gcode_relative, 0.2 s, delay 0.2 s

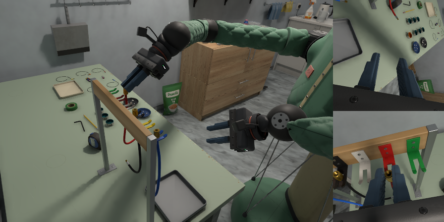R 847 387 395, 58 58 -57, 71 -71 0, 12. L 585 409 276, 73 -35 -59, 6 -82 56, 28. Camera 667 927 687, 9 -83 -55, -99 -15 5

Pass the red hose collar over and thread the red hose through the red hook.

T1 G91 G1 X5.4 Y6.2 Z-4.7 A0.0 B0.0 C0.0 S0.0
